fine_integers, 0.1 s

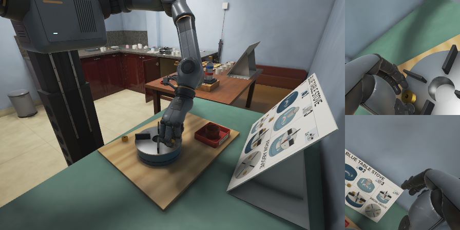R 599 69 557, 0 0 -100, 100 0 0, 96, tips 17 -13 122, 29 106 123, 6 107 125, -18 107 121. L 564 -14 94, 0 2 -100, -12 99 1, 27, tips 17 -25 124, 26 -69 124, 6 -69 125, -13 -41 60. Camera 823 -386 424, -50 73 -47, 83 56 -1
59898,6910,55720,-22204,-22208,10,9600,1683,-1268,12194,2906,10595,12350,560,10699,12462,-1797,10678,12109,56446,-1353,9431,-1918,31297,238,2707,1744,-2530,12351,2554,-6905,12415,560,-6869,12459,-1335,-4133,6001

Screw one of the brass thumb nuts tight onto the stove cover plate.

59826,6920,55754,-22215,-22214,-3,9600,1682,-1267,12194,2905,10594,12350,560,10697,12462,-1797,10676,12109,56312,-1539,9905,-9945,29689,137,2748,1682,-2502,12405,2549,-6943,12412,560,-6873,12458,-1335,-4037,6539
